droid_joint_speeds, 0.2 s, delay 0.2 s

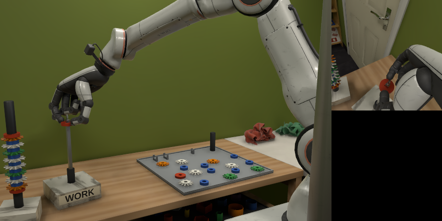R joints -30 21 89 21 42 -29, 601 443 226, -18 28 -94, 83 56 1, 17, tips 24 39 155, 25 92 156, 9 62 97, -14 59 86, -31 57 78. Torso joints 460. Base. Camera -384 588 448, 89 -42 -19, -43 -90 -1

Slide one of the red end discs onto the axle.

[-0.01, 0.17, 0.22, 0.46, -0.36, -0.33, 0.99, 0.000, 0.000, 0.000, 0.000, 0.000, 0.000, 0.000, 0.000, 0.000, 0.000, 0.000, 0.000, 0.000, 0.000, 0.000, 0.000, 0.000, 0.000, 0.00]
